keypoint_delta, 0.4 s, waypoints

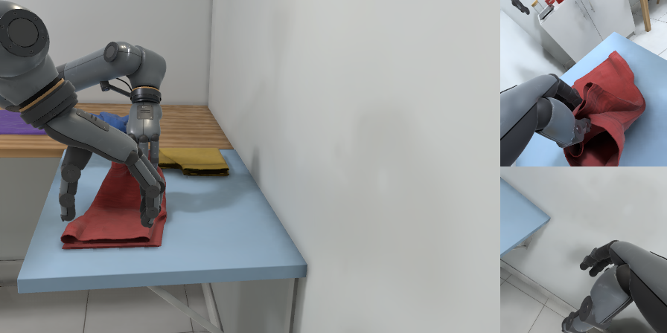R -160 275 610, 0 100 -1, 98 0 22, 78, tips 17 0 124, 28 94 125, 6 94 125, -17 94 121. L -215 382 1070, -2 100 7, -20 -7 98, 0, tips 18 -46 120, 25 -62 124, 6 -61 124, -13 -56 121. Base. Camera 478, 2 32 95, 100 -7 0

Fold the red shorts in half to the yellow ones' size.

R500500500504500500495500498t500500500i500500500r500500500 L510483441497493528496498529t504476486i498519492m500510496r500499500 B500500500
